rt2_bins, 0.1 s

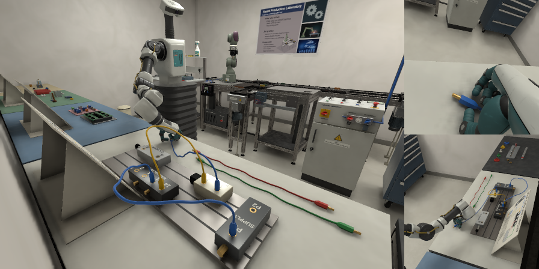R 471 -424 3, -18 14 -97, 54 84 2, 12, tips 17 28 106, 17 66 108, 6 43 74, -10 40 66, -21 39 60. Base. Camera 1145 -951 385, -62 69 -38, 74 67 0

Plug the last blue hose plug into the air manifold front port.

0 128 128 127 128 128 128 222 128 128 128 128 128 128 128 128 128 128 128 128 128 128 128 128 128 128
